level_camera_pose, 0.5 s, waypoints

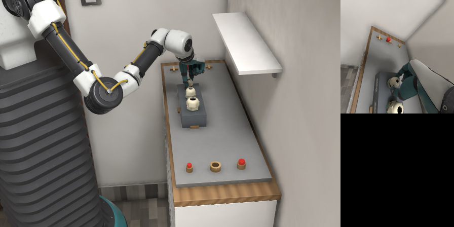R 46 696 1306, 1 100 -1, 43 0 91, 15, tips 15 26 124, 15 69 126, 6 43 74, -10 40 66, -21 39 59. Base. Camera 796, -2 54 84, 100 3 0
R511674576501600499543500591015t500500500i500500500m500500500r500500500l500500500 B500500500

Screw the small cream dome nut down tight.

R511674577501600500525500597000t500507498i501491497m500501496r500501496l501500496
